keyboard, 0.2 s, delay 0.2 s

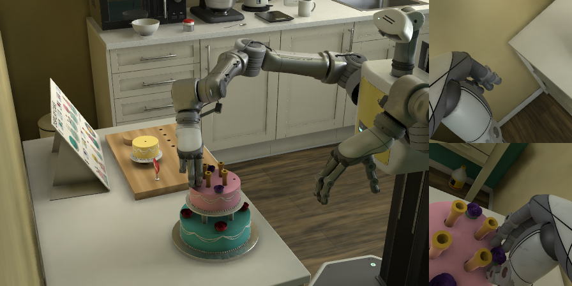R -57 749 1278, 0 100 0, 4 0 -100, 28, tips 15 28 134, 26 71 136, 7 73 135, -11 46 61. L 275 603 979, -1 100 0, 97 1 23, 104, tips 9 10 133, 25 -112 135, 6 -113 135, -11 -113 131. Base. Camera 947, 0 45 89, 100 1 0

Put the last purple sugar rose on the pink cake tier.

R> r26 w4 z8 index 0 -5 1 ring 0 -1 3
